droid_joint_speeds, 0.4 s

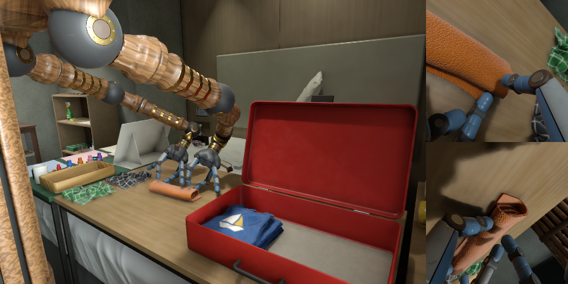R joints 2 71 -108 41 123 -95 -136, 614 27 47, -69 10 -71, -70 11 70, 26, tips 0 -23 179, 146 0 157, 0 23 179, -145 0 158. L joints 25 75 -115 62 109 -99 28, 594 211 47, -69 11 -72, -71 11 70, 26, tips 0 23 179, 146 0 157, 0 -23 179, -146 0 157. Torso joints 395. Base. Camera -184 -768 502, 75 63 -23, 64 -77 -4

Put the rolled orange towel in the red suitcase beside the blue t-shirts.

[0.12, 0.18, -0.10, 0.36, -0.08, 0.29, 0.18, 0.87, 0.000, 0.000, 0.000, 0.000, 0.000, 0.000, 0.000, 0.000, 0.000, 0.000, 0.000, 0.000, 0.16, 0.13, 0.05, 0.32, -0.13, 0.23, 0.15, 0.86, 0.000, 0.000, 0.000, 0.000, 0.000, 0.000, 0.000, 0.000, 0.000, 0.000, 0.000, 0.000, 0.004, 0.000, 0.000, 0.000]
